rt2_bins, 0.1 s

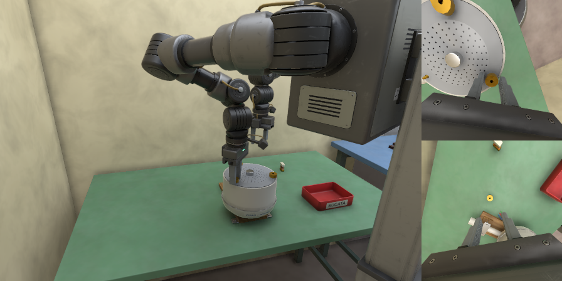R 478 -141 198, 0 0 -100, -95 -30 0, 42. L 334 138 177, 0 0 -100, -40 92 0, 33. Base. Camera -210 676 596, 73 -58 -35, -62 -78 0

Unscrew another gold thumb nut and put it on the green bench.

0 128 128 128 128 128 91 157 128 128 128 128 128 161 255 128 128 128
